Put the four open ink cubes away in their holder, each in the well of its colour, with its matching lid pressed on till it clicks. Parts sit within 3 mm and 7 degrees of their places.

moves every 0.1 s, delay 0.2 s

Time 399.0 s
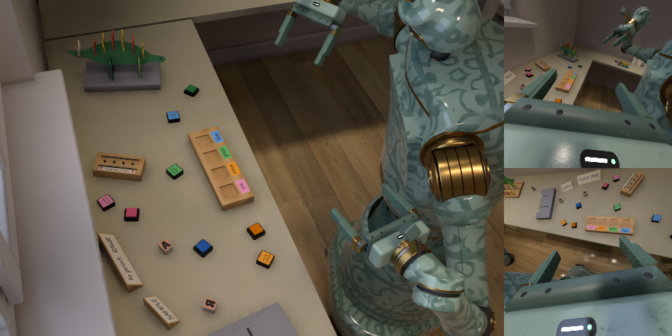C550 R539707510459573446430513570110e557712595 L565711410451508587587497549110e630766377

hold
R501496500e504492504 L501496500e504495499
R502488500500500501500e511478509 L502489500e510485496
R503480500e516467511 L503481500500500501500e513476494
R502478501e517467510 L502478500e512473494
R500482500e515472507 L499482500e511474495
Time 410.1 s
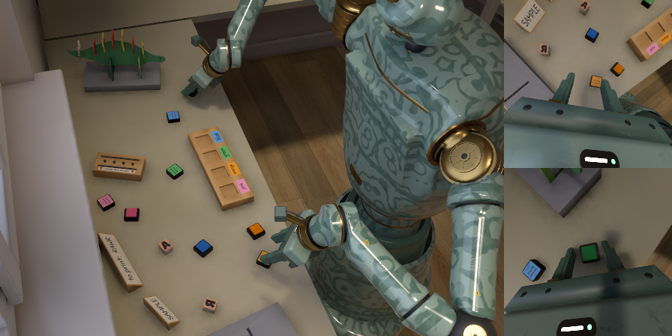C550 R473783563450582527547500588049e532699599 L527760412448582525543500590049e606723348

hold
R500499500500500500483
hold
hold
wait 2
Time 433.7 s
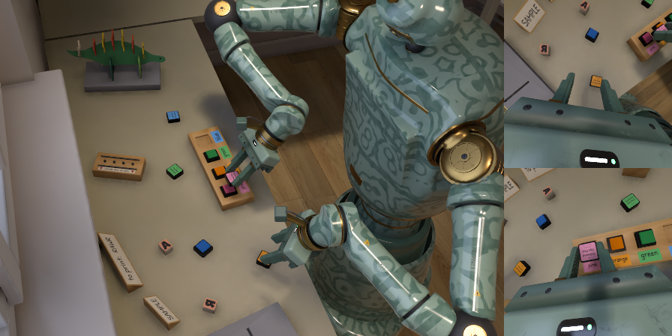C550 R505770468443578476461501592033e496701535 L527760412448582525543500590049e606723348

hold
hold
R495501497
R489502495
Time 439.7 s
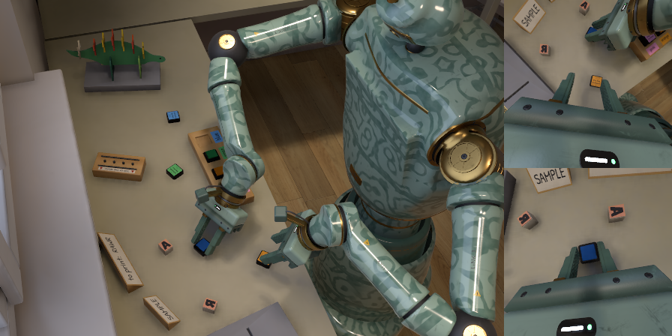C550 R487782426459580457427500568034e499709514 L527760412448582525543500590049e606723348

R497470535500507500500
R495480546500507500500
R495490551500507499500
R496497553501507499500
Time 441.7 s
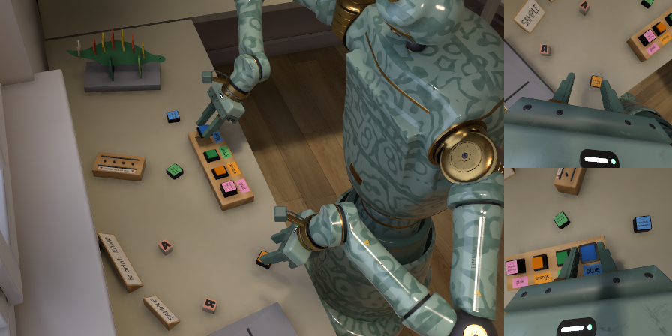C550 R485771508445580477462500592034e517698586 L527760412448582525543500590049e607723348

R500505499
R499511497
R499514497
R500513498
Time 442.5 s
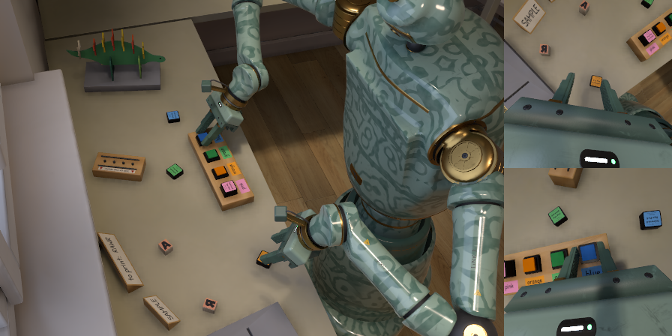C550 R484778508445580477462500592034e514701583 L527760412448582525543500590049e606723348

hold
hold
R501500500500500499510 L500506504
R501499500 L500513508
L500521513
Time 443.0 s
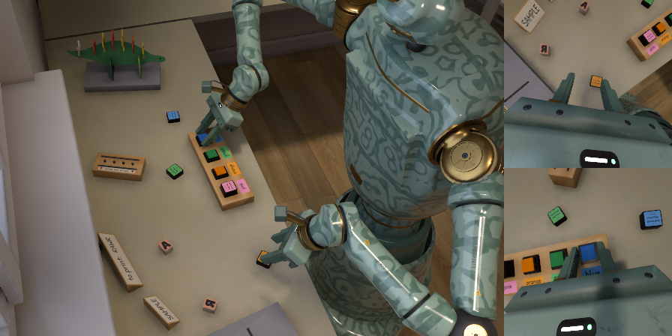C550 R484778508445580477462500592034e514701583 L527760412448582525543500590049e606723348

R500498500 L500527516
R499491501 L499530517
R498483503500501501504 L500529516
R491477510500502500500 L500522511
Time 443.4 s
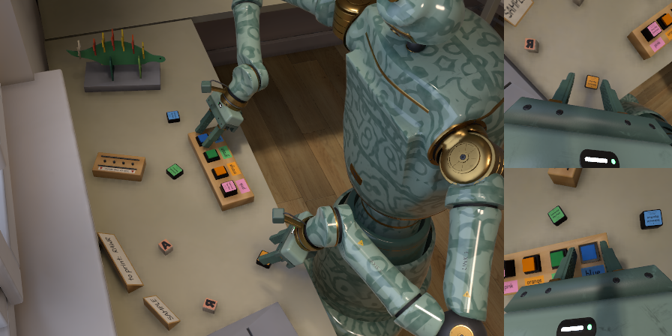C550 R484778507445581477462500592044e514701583 L527770418448582525543500590049e605729351

R482476518500503500500 L501514506499500500500
R473482527500503499500 L500506503
R468492533501504499500
R466502535501504499500
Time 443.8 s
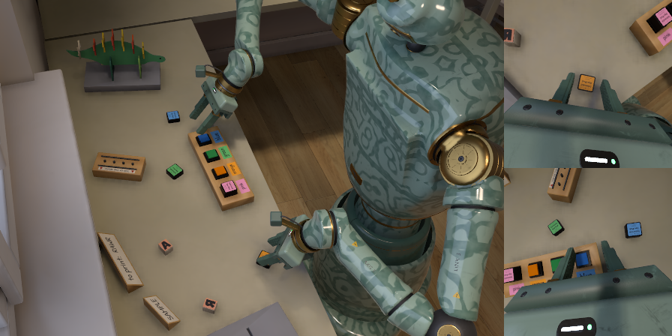C550 R479769513445580479465500594048e519697589 L527778422448582524543500590049e604736355

R467510533500504499500
R471517529500504500500
R477521524501503500500
R485519516501502500500
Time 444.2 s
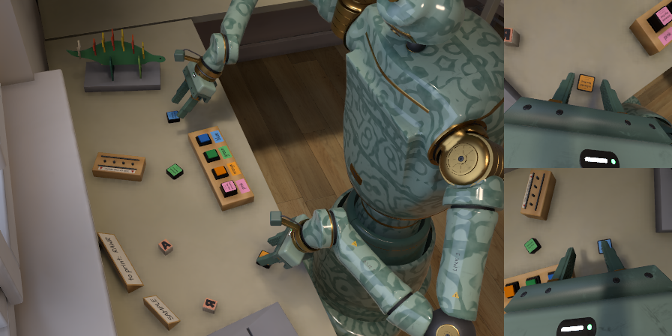C550 R465771528445582482470501595048e526696595 L527778422448582524543500590049e604736355

R491513509
R496506504
hold
R501499501 L501500500
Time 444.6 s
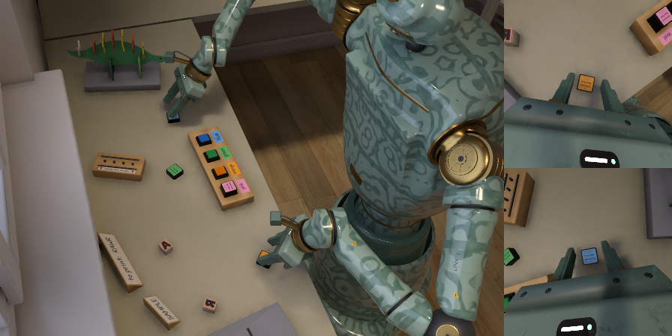C550 R460778534445582484472500596048e525698594 L527778422448582524543500590049e604736355

hold
hold
hold
L499504500
L498509501500501500500
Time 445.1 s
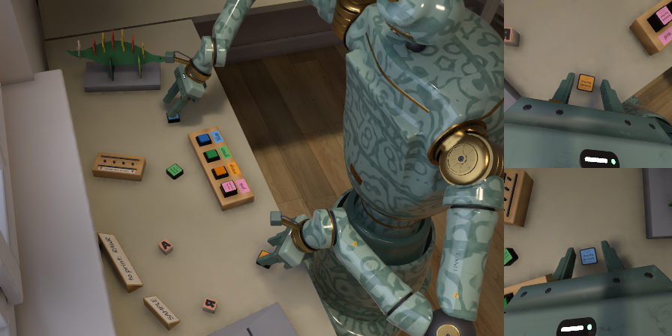C550 R460778534445582484472500596048e525698594 L527778422448582524543500590049e604736355

L498512501
L499512500500501500500
L500510500
L501507500
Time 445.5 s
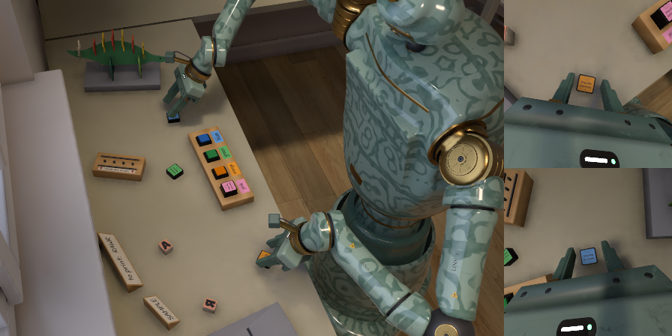C550 R460778534445582485472500596048e525698594 L526781422449582525544500590049e604738356

L500503500
hold
hold
L501499500500500500460
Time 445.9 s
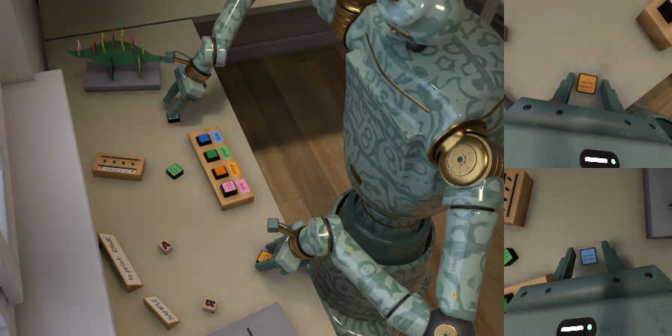C550 R460778534445582485472500596048e525698594 L526785422449582525544500590049e605739357

L501499500500500500460
L501500500500500500460
L500500500
L500499500
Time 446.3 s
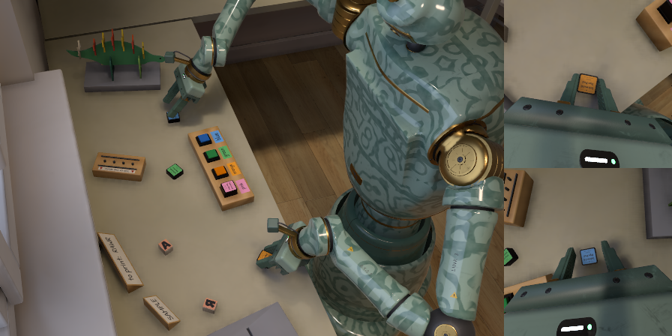C550 R460778534445582485472500596048e525698594 L526784422449582525544500590033e605739357

L500492500500499500500
L499482502500498500500
L497470506500493500500
L495463512500488500500
L490466524500485500500
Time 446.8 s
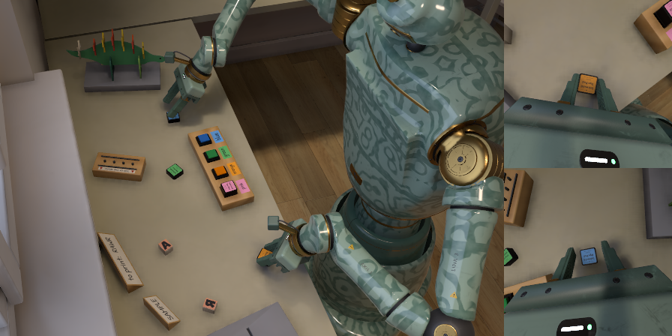C550 R460778534445582485472499596048e525698594 L526781422449582524543500590032e604738356

R500500500 L485474535500484500500
L482485542500484500500e445522544
Re498497499 L480493544500483501500e449522552
L480497544500483501500e456518557
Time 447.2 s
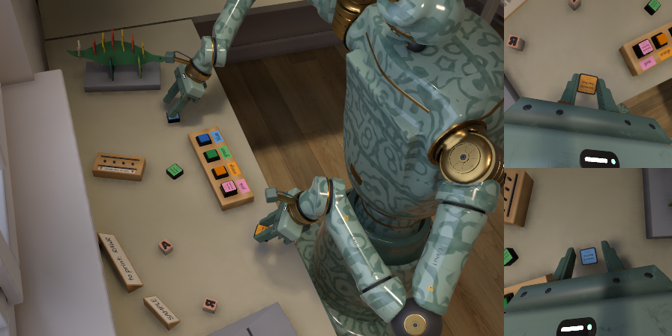C550 R460778534445582485472499596048e525698594 L522768432445582514524500597032e588741364

L481498545500484501500e462514560
L482500545500484500500e469511562
L482501544500484500500e475507564
L481500544500484501500
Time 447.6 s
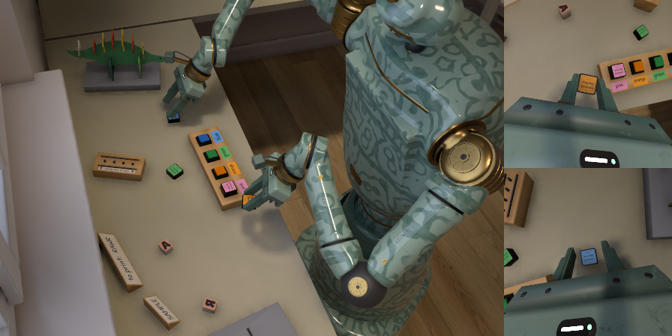C550 R460778534445582484472500596048e525697594 L514766451443582500500500600032e570749388

L482502543500484501500
L483505540500485501500
L486508535500487501500
L490510525500490501500
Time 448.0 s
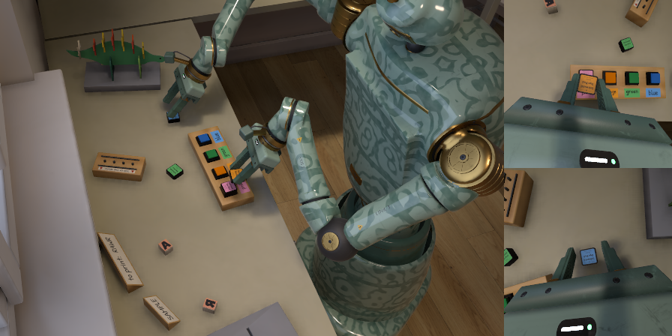C550 R460778534445582484472500596048e525697594 L506766470445582486476500597032e562750416

L494510513501495501500
L497507505501498500500
hold
L501500500500500500500
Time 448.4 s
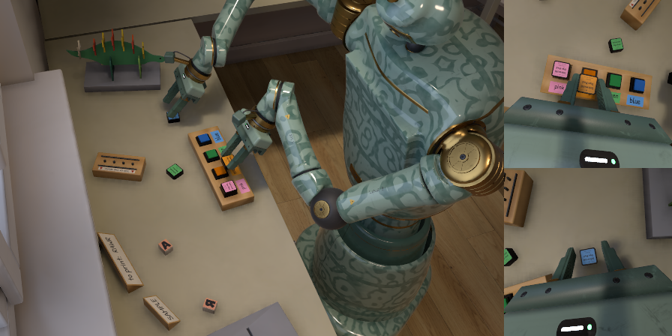C550 R460778534445582484472500596048e525697594 L502770481447582478462500593032e559747430

L501500499
L499500499
L494502497
L489503495
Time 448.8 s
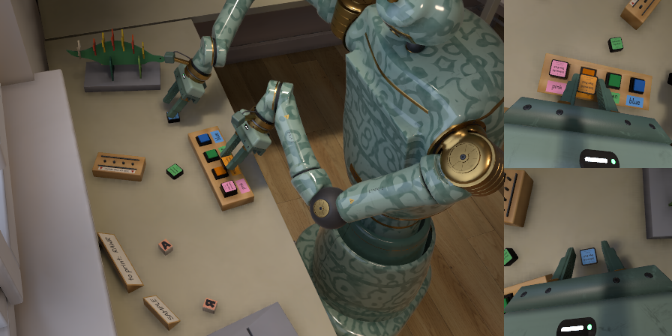C550 R460778534445582484472500596048e525697594 L502771482447582478462500592032e559747430

L488506494
L491507495501499500500
L496507497
L499506500500500500500
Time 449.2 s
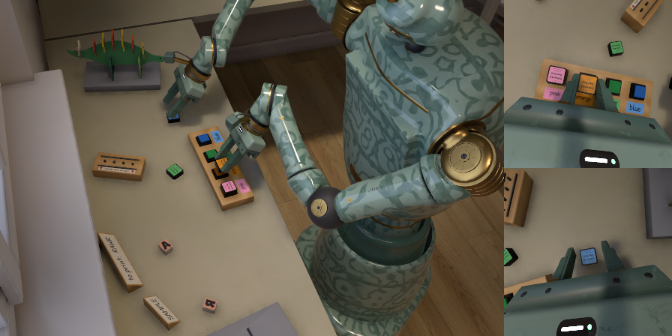C550 R460778534445582484472500596048e525697594 L498772480447582478462500592032e557744428

L501506500
L501506500
L500507500
L499508499
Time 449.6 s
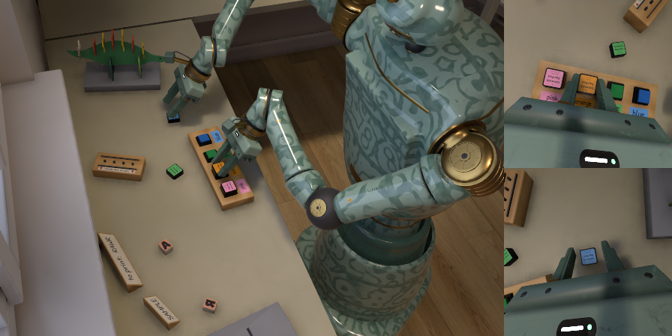C550 R460778534445582484472500596048e525697594 L497775480448582478461500592032e556744428

L499511499
L499514498
hold
hold
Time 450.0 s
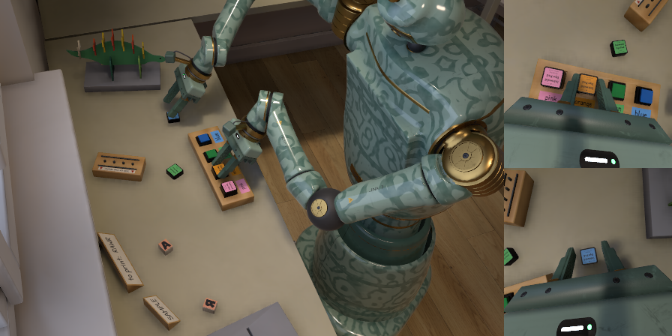C550 R460778534445582484472500596048e525697594 L497777480447582478461500592032e557744427

hold
hold
R502504499500501500500 L499507499
R504509498 L500502500500500499512
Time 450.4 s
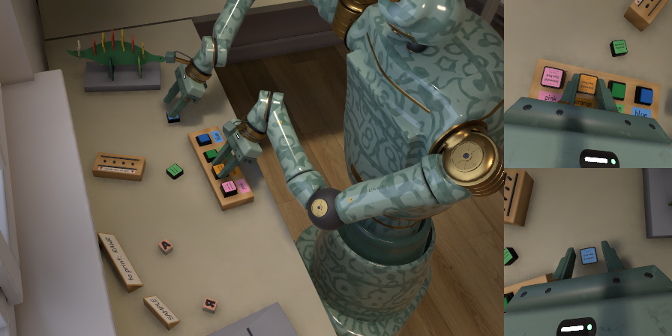C550 R460778534445582484472500596048e525697594 L497777480447582478461500592032e557744427

R504513498499501500500 L500501500
R504513499499501500500
R503510499 L501498500
R501508499 L501497500
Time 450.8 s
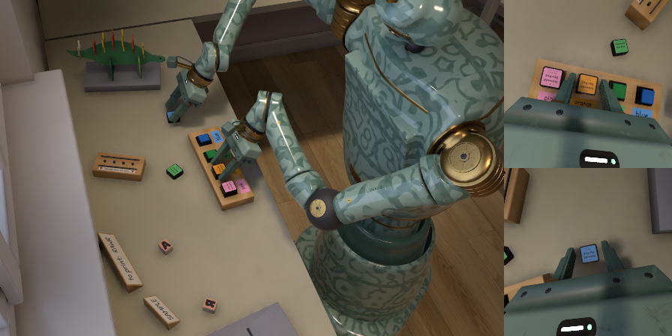C550 R461782534444582485474500597048e524698593 L497777480448582478461501592044e557744428

R500504500 L501490499
R501501501500500500460 L501482496500500500504
R501499500500500500460 L500476483
R501499500500500500467 L499475468
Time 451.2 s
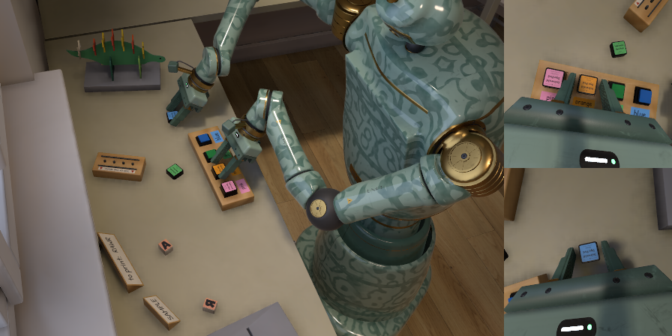C550 R462785534444582485474500597047e523699592 L497774480448582478462500592044e557744428

L498480456
R500498500 L497486450e504501462
R501491499 L497490447500499500500
R502482498e507497507 L497491447
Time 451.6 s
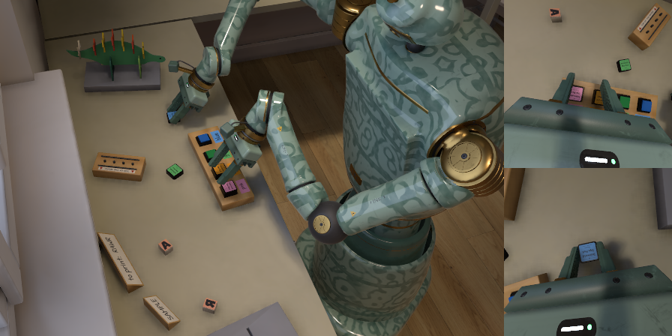C550 R462785534444582485474500597033e523699592 L496766465447582478462500592048e557746420

R506469496501499500500e511496510 L498492450
R511461492500497500500 L498492455
R521464483500496500500 L498494466
R531474475500496500500 L499496478
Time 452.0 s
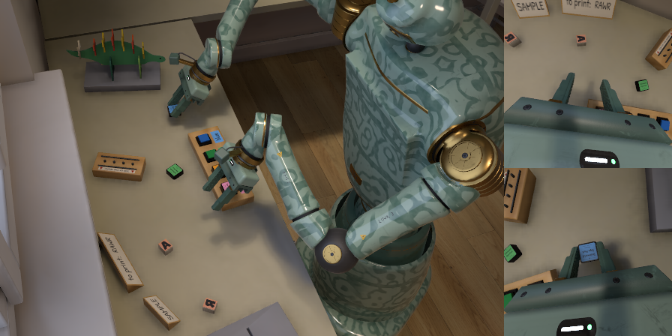C550 R463775532444582485473500596033e526698595 L493762444447582478461500592048e559745402

R537487469500496500500 L499498489
R539497467500495499500
R538505468500495499500
R534510472500496500500
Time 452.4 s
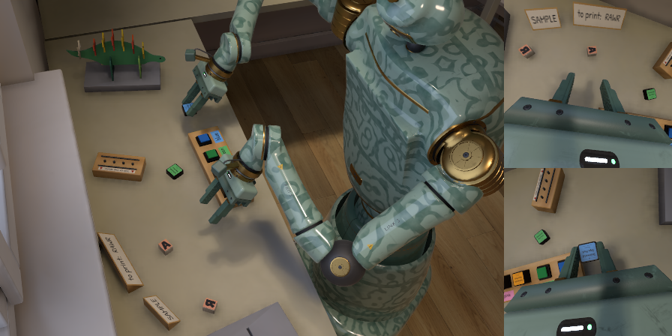C550 R476766521445582481467500594033e527697596 L493761435447582478461500592048e561744394

R525512480e482504482 L501500500
R514511489500498500500
R506507495
hold
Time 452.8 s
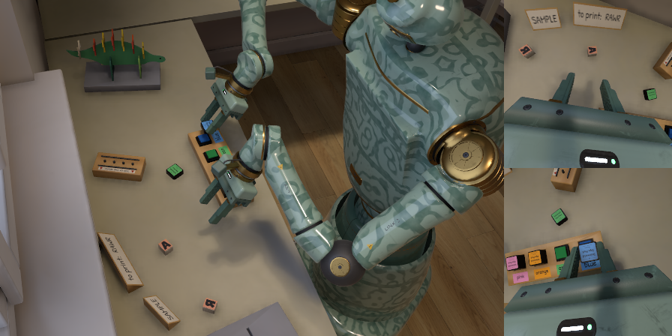C550 R488770510446582479463500593033e519699589 L493761435447582478461500592048e561744394

hold
hold
R495501498
R490503496
R490505495
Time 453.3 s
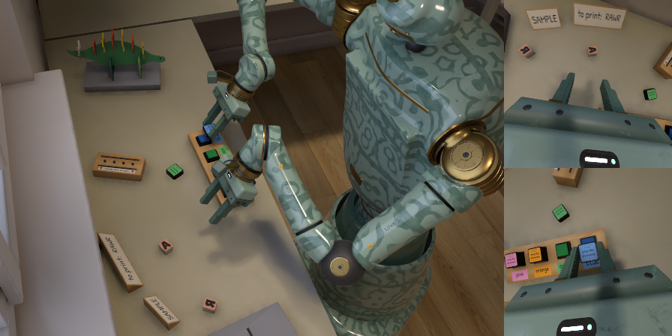C550 R488771509447582478462500592033e518699587 L493761435447582478461500592048e561744394

R493507496
R496507499
R499507500
R501506500
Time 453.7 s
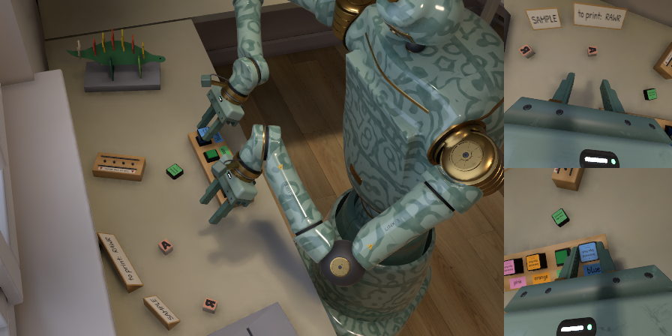C550 R484774508447582478462500592033e515700585 L493761435447582478461500592048e561744394

R501505500
R500507500
R500509500
R500511500
